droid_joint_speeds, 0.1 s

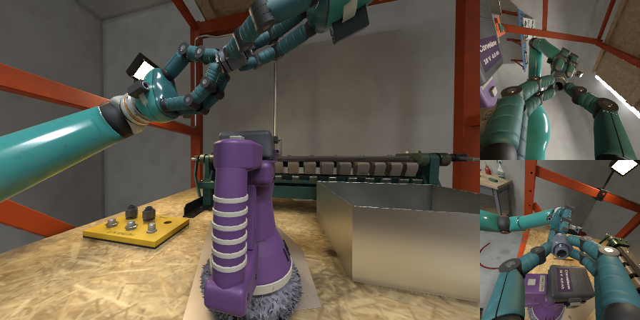R joints 77 67 -35 129 82 -42 94, 417 2 1247, 41 87 -28, 89 -30 34, 21, tips 0 -19 145, 12 18 146, -12 19 146. L joints 59 33 -13 85 -35 77 -55, 436 43 1237, -38 -89 25, 15 20 97, 14, tips 0 15 144, 12 -16 146, -12 -15 146. Torso joints 479. Base. Camera 199 1 1105, 100 1 -1, 1 -100 0

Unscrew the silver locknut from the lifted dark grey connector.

[-0.02, 0.10, -0.10, 0.01, 0.02, 0.27, -2.21, 0.95, 0.000, 0.000, 0.000, 0.000, 0.000, 0.000, 0.000, 0.000, 0.000, 0.10, 0.29, -0.44, -0.03, 0.50, -0.14, 1.73, 0.93, 0.000, 0.000, 0.000, 0.000, 0.000, 0.000, 0.000, 0.000, 0.000, 0.000, 0.000, 0.000, 0.00]
